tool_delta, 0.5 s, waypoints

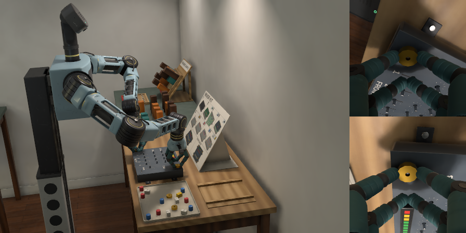R -29 840 1708, -5 98 19, -97 0 -25, 18, tips 18 -17 131, 19 17 131, -19 7 127, -19 -6 127. L -220 841 1870, 12 98 -16, 79 0 62, 18, tips 18 17 130, 19 -17 131, -19 -7 127, -19 5 127. Base. Camera 902, -2 34 94, 100 4 0

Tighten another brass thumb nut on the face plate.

R512484498529499644485t500509497i500484494m500497499r500502499 L511484497529500643485t500491497i500515494m500504498r500496498 B500500500
